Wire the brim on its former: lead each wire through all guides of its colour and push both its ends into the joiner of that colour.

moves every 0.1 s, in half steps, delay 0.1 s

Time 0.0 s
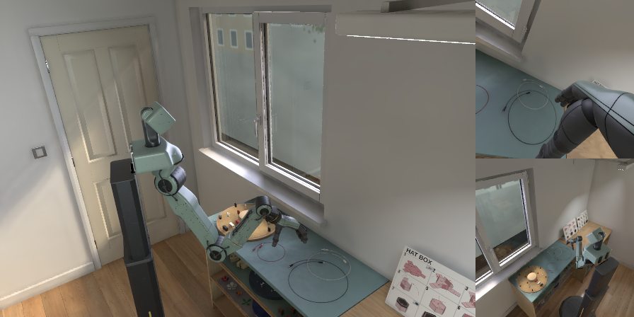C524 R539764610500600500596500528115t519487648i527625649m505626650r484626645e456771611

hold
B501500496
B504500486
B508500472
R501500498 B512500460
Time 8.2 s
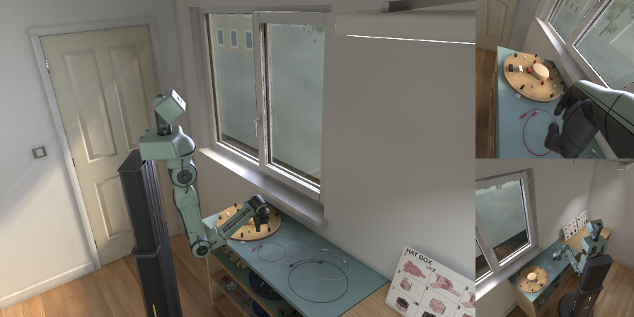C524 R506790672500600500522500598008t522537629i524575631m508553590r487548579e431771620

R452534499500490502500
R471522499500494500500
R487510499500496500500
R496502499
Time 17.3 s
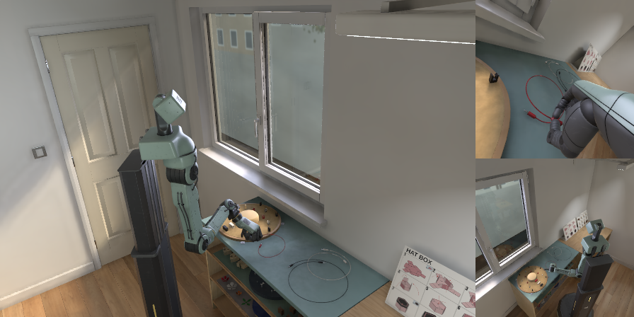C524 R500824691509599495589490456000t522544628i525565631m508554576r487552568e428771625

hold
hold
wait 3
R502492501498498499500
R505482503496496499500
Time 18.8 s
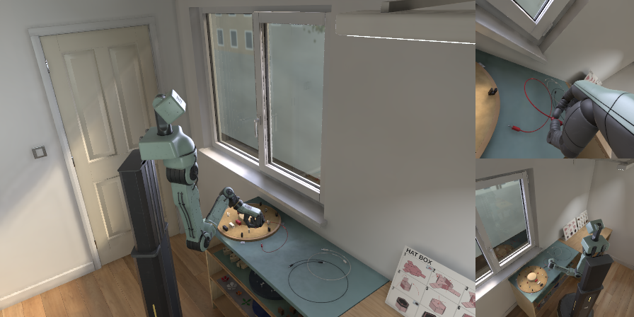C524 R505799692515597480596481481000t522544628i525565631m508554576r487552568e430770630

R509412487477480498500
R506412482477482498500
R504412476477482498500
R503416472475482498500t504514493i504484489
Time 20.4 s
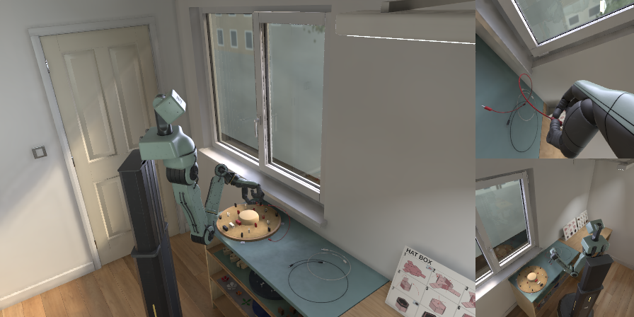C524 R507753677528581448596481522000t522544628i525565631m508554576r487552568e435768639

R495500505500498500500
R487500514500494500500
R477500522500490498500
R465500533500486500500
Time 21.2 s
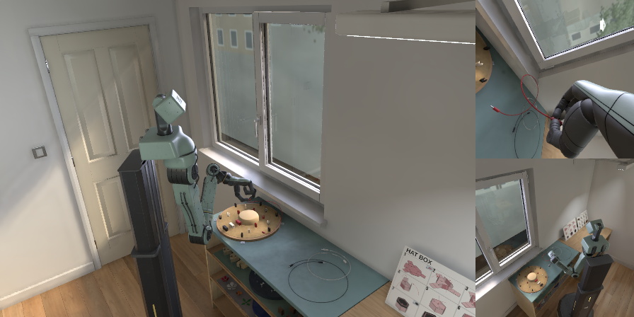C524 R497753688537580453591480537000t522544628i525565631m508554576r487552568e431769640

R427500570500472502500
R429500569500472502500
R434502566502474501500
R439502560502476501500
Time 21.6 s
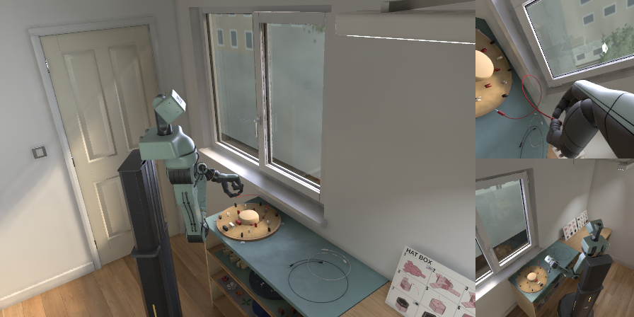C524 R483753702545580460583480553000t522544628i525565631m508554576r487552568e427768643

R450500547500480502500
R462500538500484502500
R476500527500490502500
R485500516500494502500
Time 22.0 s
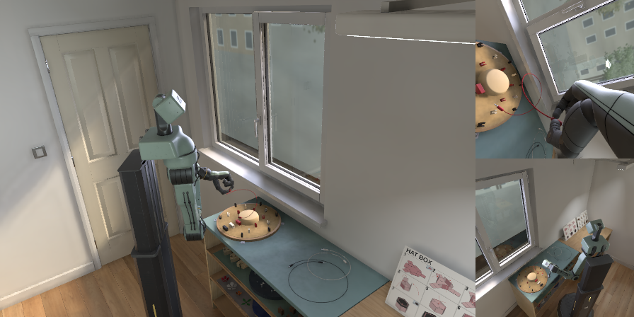C524 R470753716551580469572480567000t522544628i525565631m508554576r487552568e424767646

R493500506
hold
hold
R500500500
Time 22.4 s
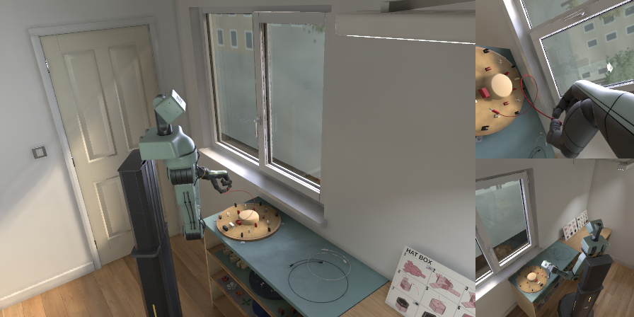C524 R468753718551581470570481568000t522544628i525565631m508554576r487552568e423767647

hold
hold
hold
hold
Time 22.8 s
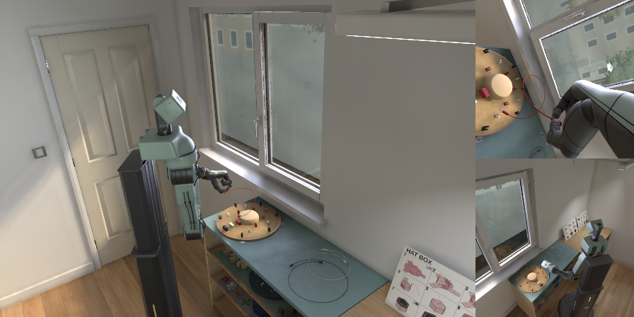C524 R468753718551581470570481568000t522544628i525565631m508554576r487552568e423767647

Rt504514494i504484488
hold
hold
hold
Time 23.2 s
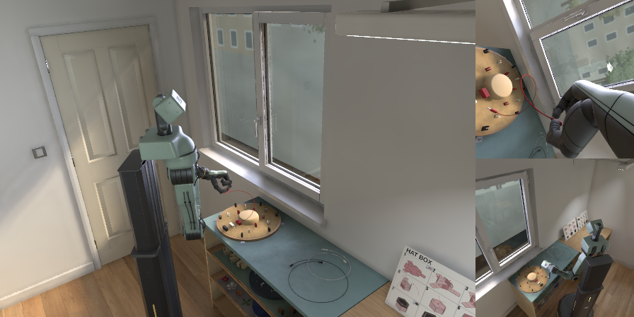C524 R468753718551581471570481568000t522544628i525565631m508554576r487552568e423767647

hold
hold
hold
hold
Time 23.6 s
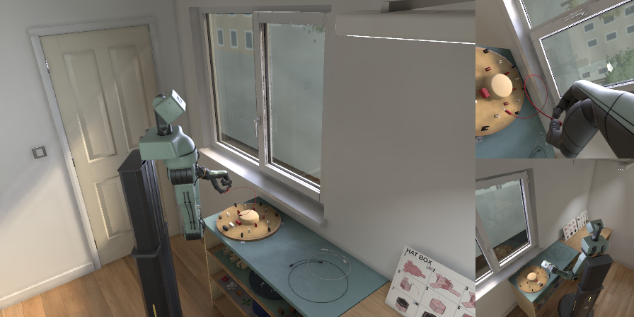C524 R468753718551581470570481568000t523544628i525565631m508554576r487552568e423767647

hold
hold
hold
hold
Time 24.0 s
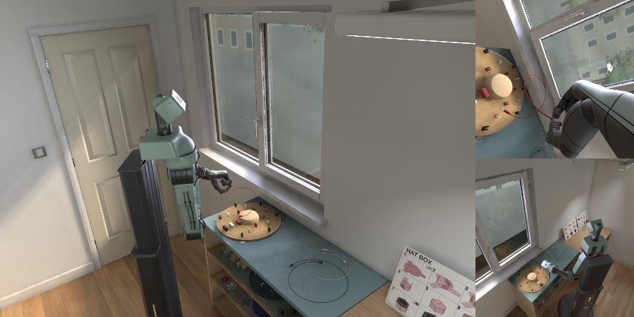C524 R468753718551581470570481568000t523544628i525565631m508554576r487552568e423767647

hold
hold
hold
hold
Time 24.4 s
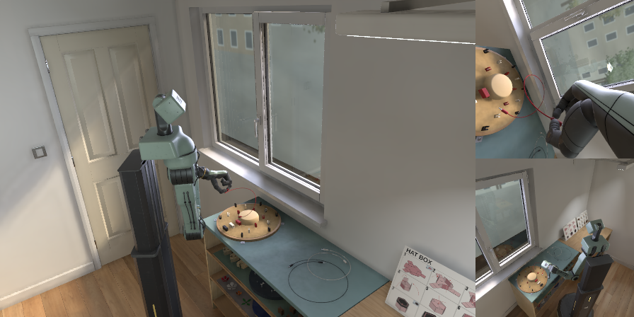C524 R468753718551581470570481568000t523544628i525565631m508554576r487552568e423767647

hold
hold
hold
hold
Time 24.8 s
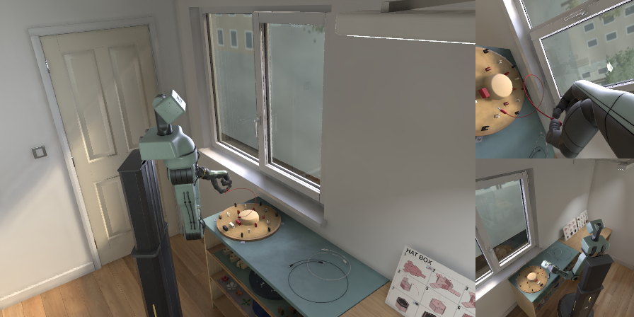C524 R468753718551581470570481568000t523544628i525565631m508554576r487552568e423767647

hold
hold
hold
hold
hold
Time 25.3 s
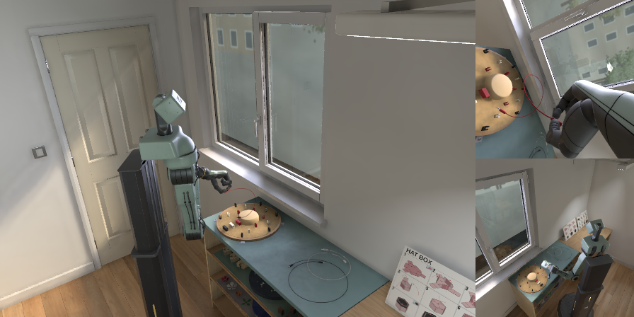C524 R468753718551581470570481568000t523544628i525565631m508554576r487552568e423767647

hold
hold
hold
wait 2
R502506500500498502500
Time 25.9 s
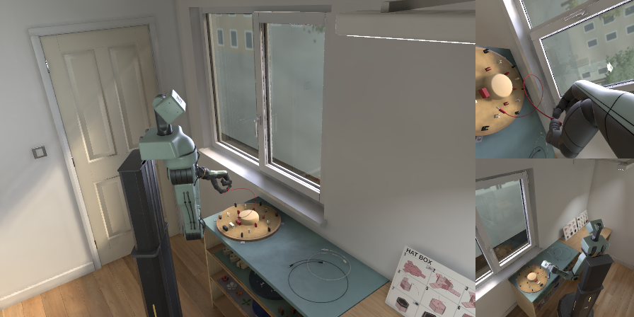C524 R468753718551581470570481568000t523544628i525565631m508554576r487552568e423767647

R503514497499498504500
R505522497498496507500
R505530497496496509500
R507536496495494512500
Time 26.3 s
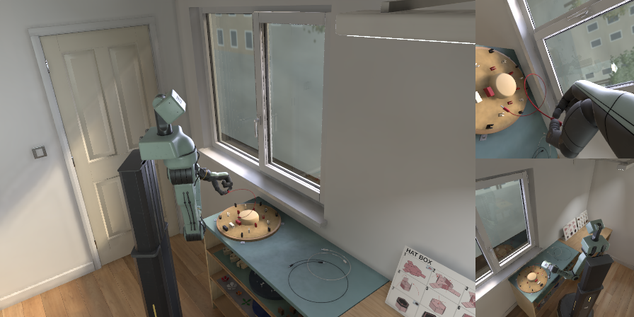C524 R469757718548582471569484570000t523544628i525565631m508554576r487552568e424767645

R507538496495494512500
R507538496495494512500
R505536497497496511500
R503532497498496507500
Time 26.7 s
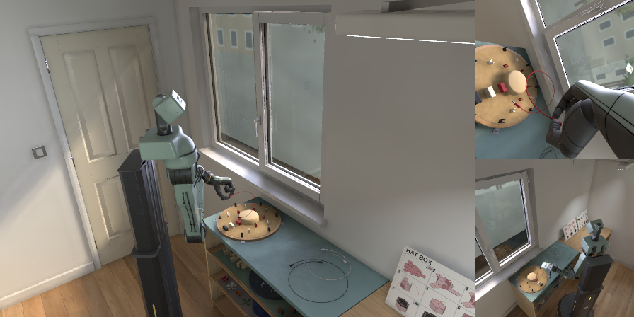C524 R470766717542585469568494574000t523544628i525565631m508554576r487552568e426768642

R501528498499498504500
R502526500
R500524500
R500526500
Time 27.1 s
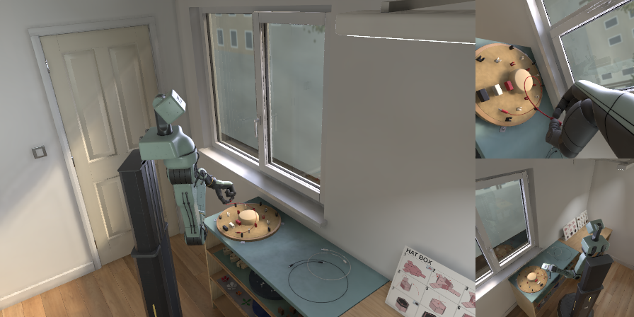C524 R471772716540586468567496574000t524544629i525565631m508554576r487552568e426769638

R500532500t501514493i504484488
R500542498
R500546500
R500538500
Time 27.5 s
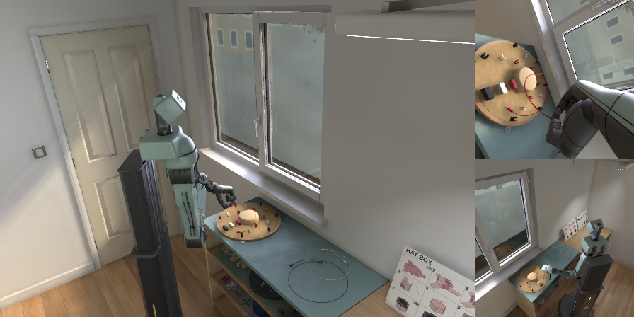C524 R471780716540586468567496574000t523544628i525565631m508554576r487552568e426770634

R500526500
R500514500
hold
hold
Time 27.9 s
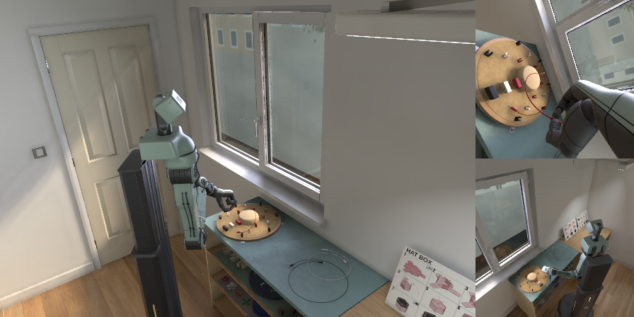C524 R471785716540586468567496574000t523544628i525565631m508554576r487552568e426770631

hold
hold
R505504505503500503500
R514508513506500509500
R524516523513502517500
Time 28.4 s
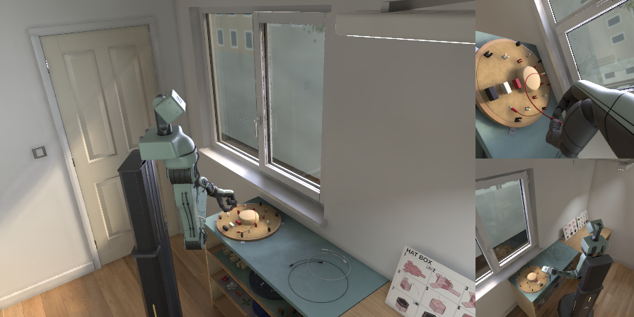C524 R471786717538587470567496574000t523544628i525565631m508554576r487552568e426770631

R532522531516502525500
R535524535519502526500
R535524533518504524500
R527518524515502519500
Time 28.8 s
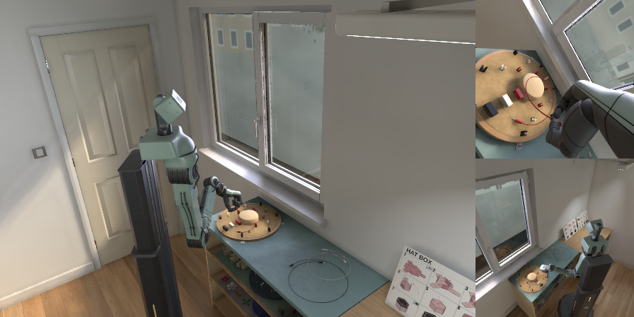C524 R478791724521596480569500573000t523544628i525565631m508554576r487552568e428770634

R516510515509500512500
R506504507505500505500
hold
hold
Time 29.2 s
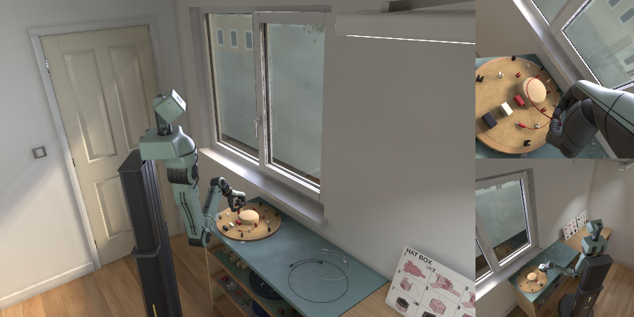C524 R480793728513598486569501572000t523544628i525565631m508554576r487552568e431769635

R500500500
hold
hold
R499506506498506500500
R498512515498512500500
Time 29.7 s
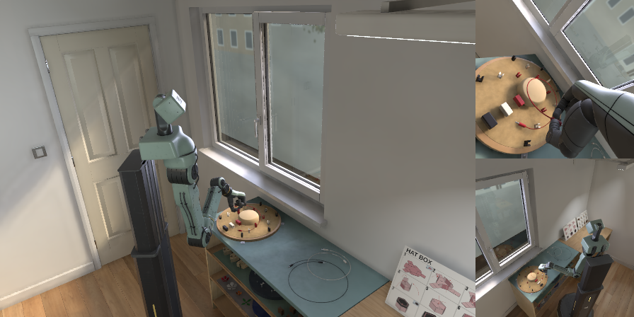C524 R480794728513598486570501572000t523544628i525565631m508554576r487552568e430770635

R497522528496518501500
R495530538495526503500
R493528545497530503500
R493524547499530502500
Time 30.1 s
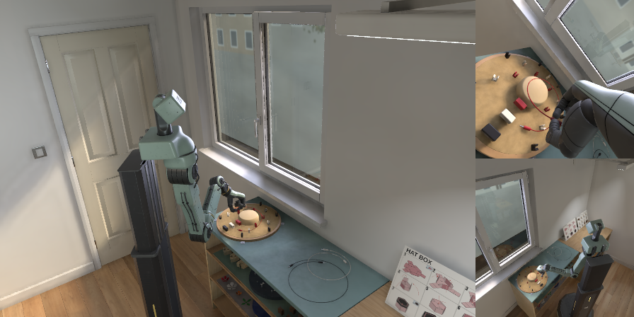C524 R479799734509598481581504559000t523544628i525565631m508554576r487552568e432768643

R492522549503530503500
R490520552507530502500
R489524556506530499500
R488532561505528497500
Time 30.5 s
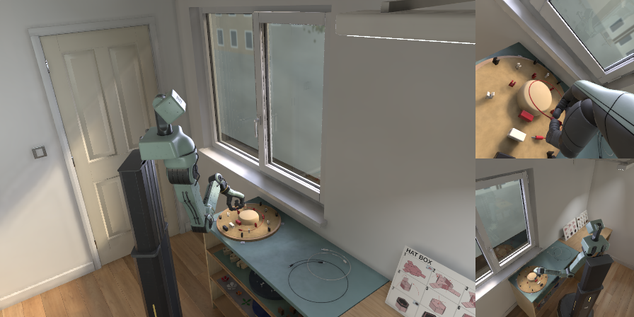C524 R477804746503598482592505539000t523544628i525565631m508554576r487552568e433763656

R488530559501524496500
R489526554497520495500
R491526548496516493500
R496530540495508489500
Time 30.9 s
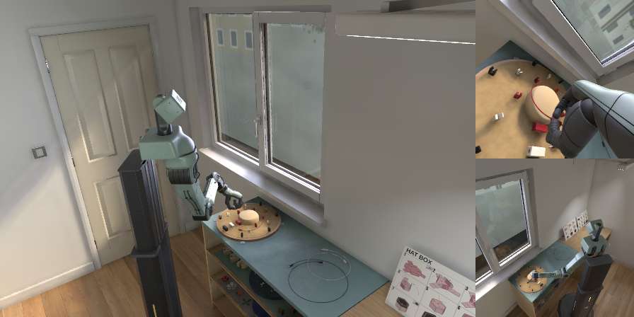C524 R475811758503598480598501521000t523544628i525565631m508554576r487552568e433755672

R497532530493500489500
R500528516496496491500
R502518508499494494500
R500508502500496498500
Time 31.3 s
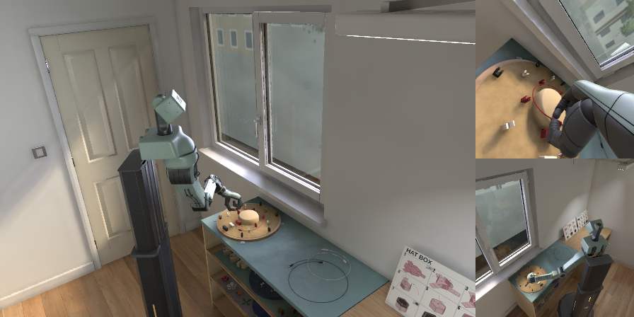C524 R475817764510596476598495521000t523544628i525565631m508554576r487552568e432748683

R500502500
Rt501514494i504483488
hold
hold
hold
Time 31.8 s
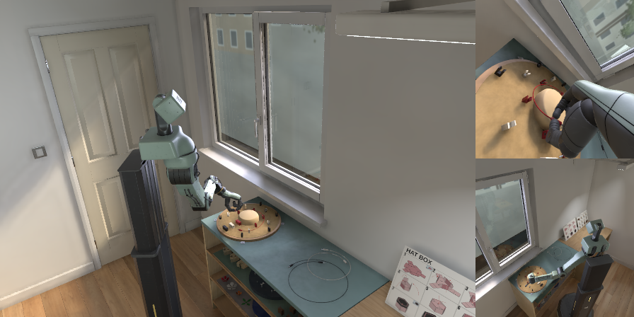C524 R475818764511596476597495522000t523544629i525565631m508554576r487552568e431747683

R500506502
R499514504502500501500
R499520504502498501500
R499524502
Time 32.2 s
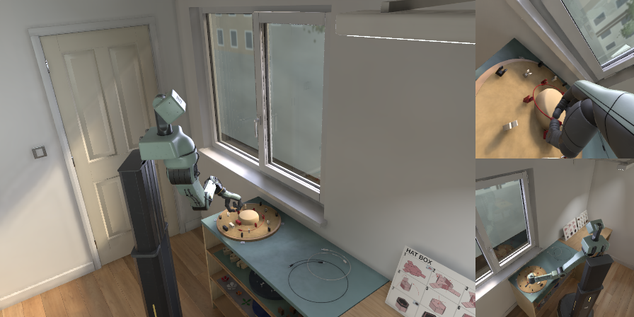C524 R475819764511596476597495522000t523544629i525565631m508554576r487552568e432747684

R502520500498494500500
R504514499492490502500
R503508503492486502500
R502502510495486503500
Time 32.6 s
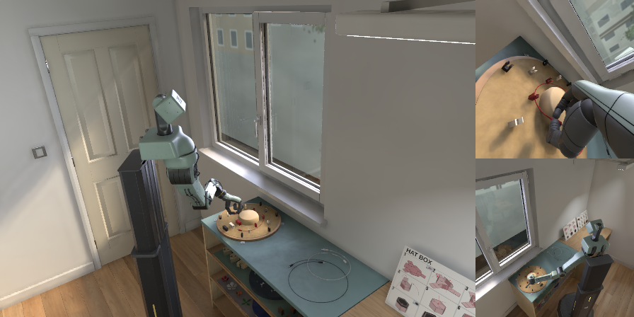C524 R475824765511596474596497527000t523544629i525565631m508554576r487552568e432746685

R501500506497492503500
hold
R500500500
hold
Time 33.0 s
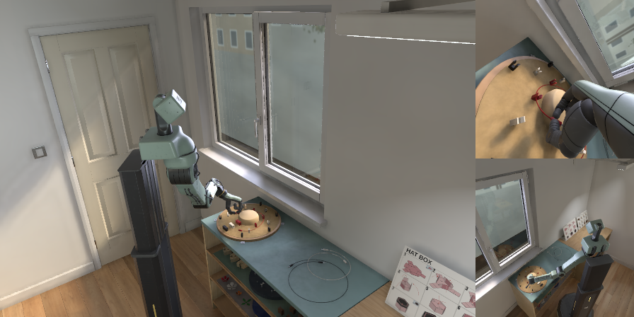C524 R476824766511595472594499533000t523544629i525565631m508554576r487552568e433745686

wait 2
R498502499509496502500
R493506498515492502500
R492512492523488502500
R492512492530486503500
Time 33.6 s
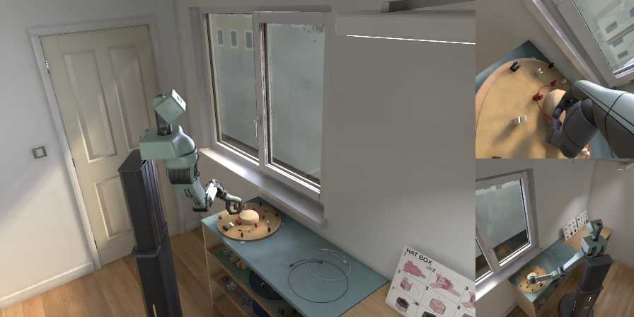C524 R475825766511597478593498536000t523544629i525565631m508554576r487552568e432749681

R491514490532484503500
R490514492532484503500
R490516492532484504500
R490514494532484504500
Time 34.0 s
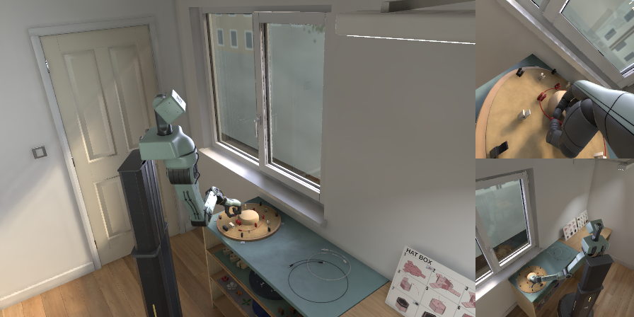C524 R473828765510599502589490545000t523544629i525565631m508554576r487552568e431761663

R492514492532486503500
R492512492530488497500
R495510495526490487500
R499510496520492481500
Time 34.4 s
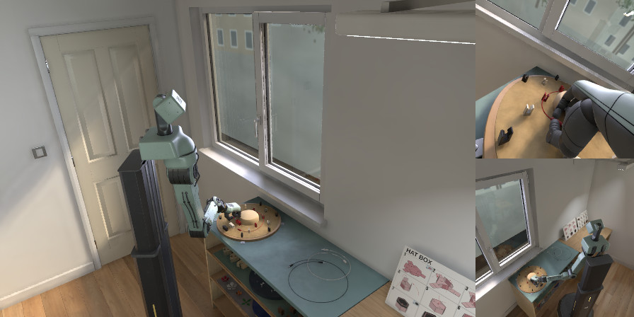C524 R471831765508597523584482550000t523544629i525565631m508554576r487552568e430766648

R500508498514494480500
R500504498510496483500
hold
R500502500501500498500
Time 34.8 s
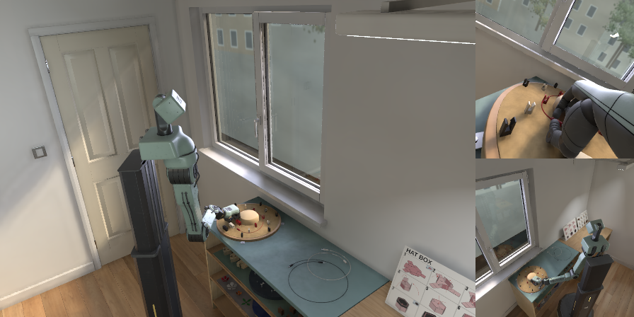C524 R471832765520591537577462552000t523544629i525565631m508554576r487552568e428768643

hold
R500500500
hold
hold
hold
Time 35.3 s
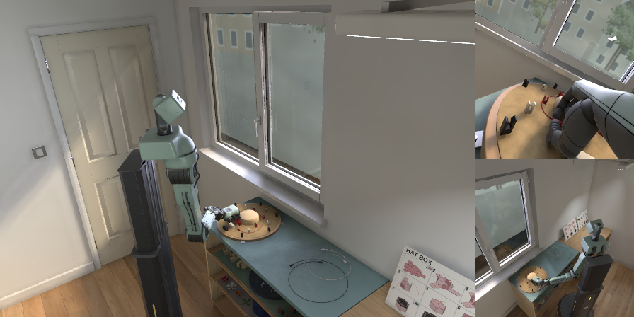C524 R471832765521590537577461551000t523544629i525565631m508554576r487552568e428768643

Rt500514494i504483487
hold
hold
hold
hold
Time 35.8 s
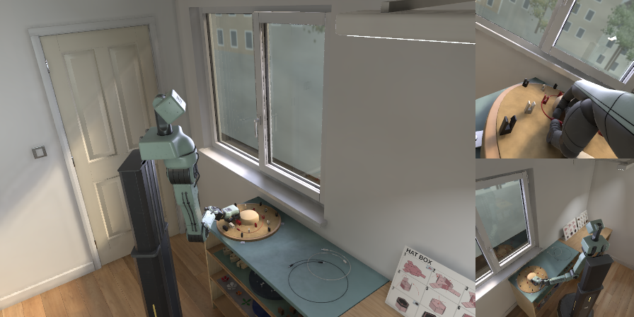C524 R472832765521590537577461551000t522544629i525565631m508554576r487552568e428768643

hold
hold
hold
hold
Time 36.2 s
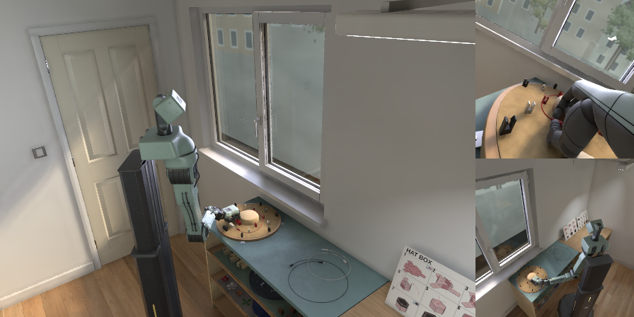C524 R472832765521590537577461551000t522544629i525565631m508554576r487552568e428768643

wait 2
R501500498507494502500
R503502495512490507500
R506502490510492506500
R506500490
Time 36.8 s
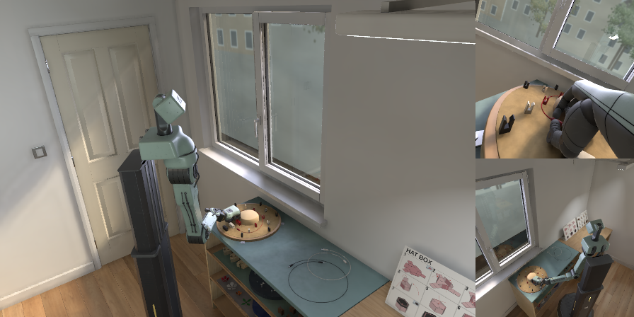C524 R472832765517589542576461552000t522544629i525565631m508554576r487552567e428769640

R506502492
R507504494
R507504494
R505504497500500502500
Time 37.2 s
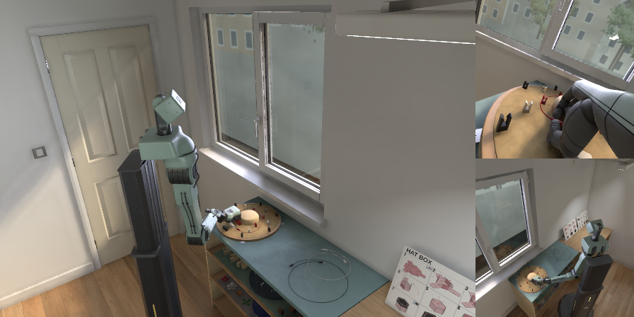C524 R472832763516588544575460553000t522544629i525565631m508554576r487552567e428769638

hold
hold
hold
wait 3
R507504494t502516492i504480485
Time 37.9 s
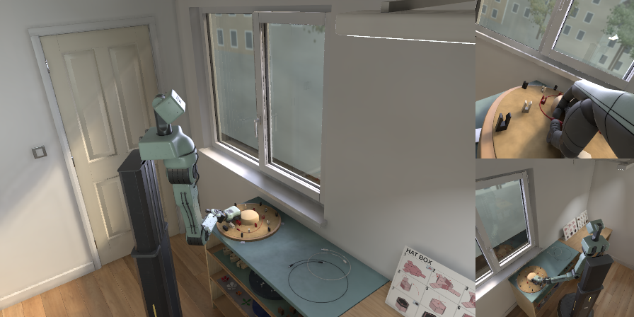C524 R472832763516588544575460553000t522544629i525565631m508554576r487552567e428769638

R508504492t504523487i506475479r500500501
Rt503524486
R507504494i506475478
hold
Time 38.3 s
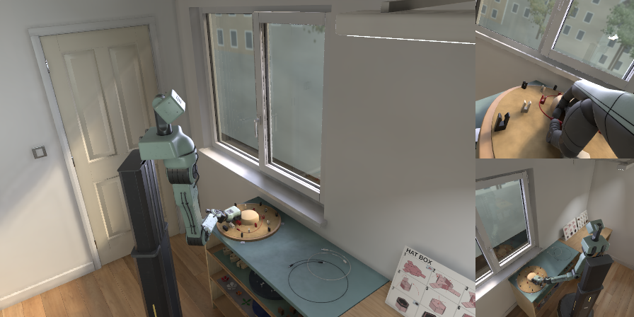C524 R473832763516588544575460552000t523544628i525565631m508554576r487551567e428769637

R507504494
hold
hold
hold
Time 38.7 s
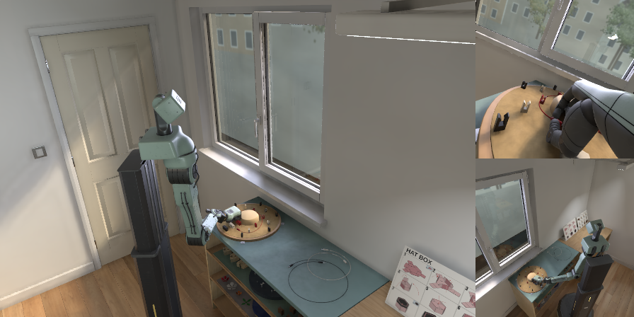C524 R473832763516588544575460552000t523544628i525565631m508554576r487551567e428769637

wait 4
R505504495
hold
hold
hold
R503504497
R501504498
hold
hold
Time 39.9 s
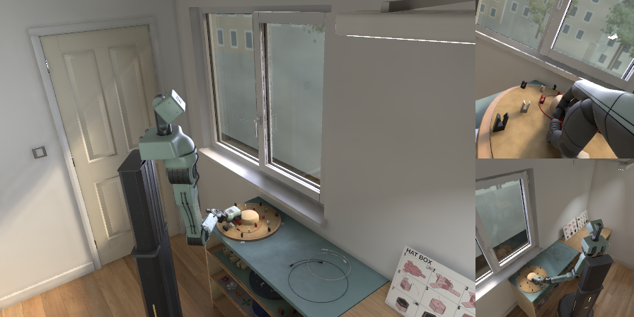C524 R473832763516588544576460552000t523544628i525565631m508554576r487552567e428769638

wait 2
Rt501514493i503484489
Rt500501499i500498499r499500500
Rt500499500i499500500r501500500
Ri500501500r501500500
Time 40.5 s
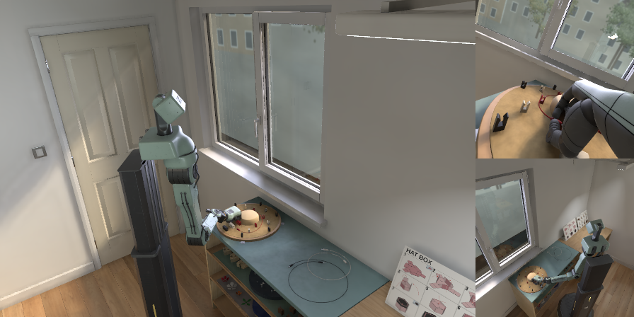C524 R473832763516588544576460552000t523544629i525565631m508554576r486551567e428769638

Rt500499500i500501500
Ri500502500r499500500
Rt499496500i499504500
Rt499495499i499505499
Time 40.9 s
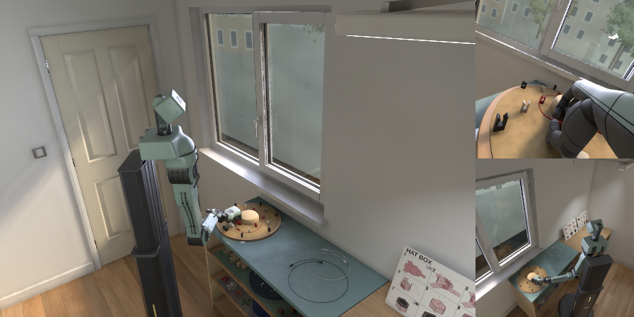C524 R473832763516588544575460552000t524543629i525566631m508554576r487551567e429769637

Rt499494500i499505500
hold
R502504501t499497500i499504501
R499504504t498499500i499505501m500499510r500498509
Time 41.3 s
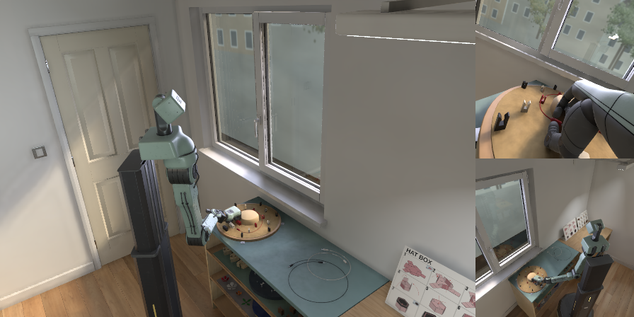C524 R473832763516588544575460553004t523538628i525569630m508554576r486551567e428769637

R496504509t499500501i499503501m500499514r500497513
R493504514498500500500t500502499i500498499m500499510r500498511
R495506520492496500500t501508497i502491496m500500501r500501503
R496508516483494496500t502513494i503487493m500500496r500500497
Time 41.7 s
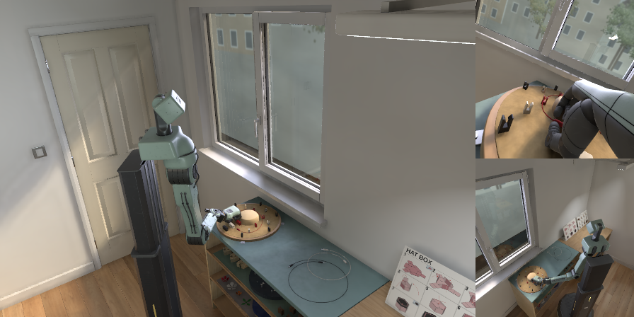C524 R471832764516589543575460553003t522539628i524570630m508552588r486548578e428769639

R496508509476492496500t500500502i499504502m500500502r500500502
R498506509474490494500r500500503
R500504508471490493500i498508504r500500504
R500502508471490493500r500501503
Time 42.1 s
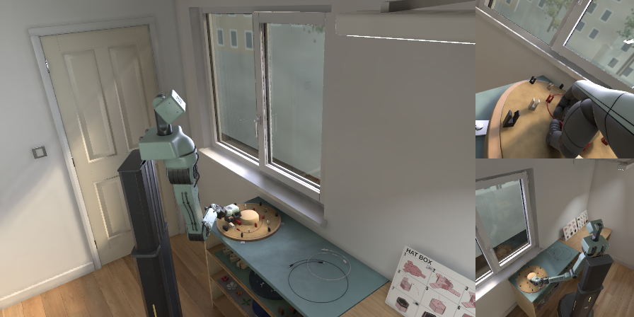C524 R471833766519594528570467564000t523542628i524571630m508552589r487548579e429768645

R499502506474490494500r500501502
R499502506481494497500r500501500
R499502502487496497500r500500499
hold
